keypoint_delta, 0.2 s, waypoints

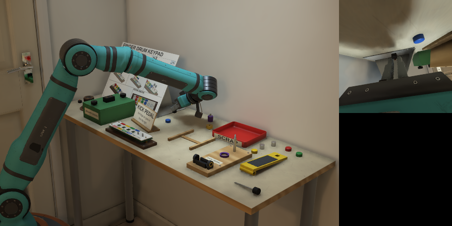R 22 691 1944, -58 58 56, -70 0 -72, 11. Base. Camera 737, 0 35 94, 100 1 0

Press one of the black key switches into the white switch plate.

R476467470516499508528499529 B500500500
